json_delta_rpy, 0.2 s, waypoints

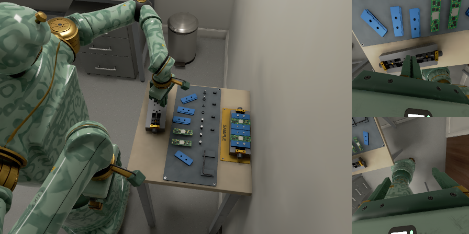R 348 -212 1155, 0 0 -100, 0 -100 0, 110. L 401 213 930, 0 0 -100, -37 -93 0, 3. Base. Camera 525 -419 1804, -6 55 -83, 99 13 1

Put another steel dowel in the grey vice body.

{"right": {"position": {"x": 0.2, "y": -0.1, "z": -0.1}}, "left": {"position": {"x": -15.4, "y": -2.5, "z": -9.4}, "rotation": {"roll": -0.1, "pitch": 0.4, "yaw": 0.0}, "grip": 0.00}, "base": {"forward": -0.1, "left": 0.0, "turn_left": 0.0}}
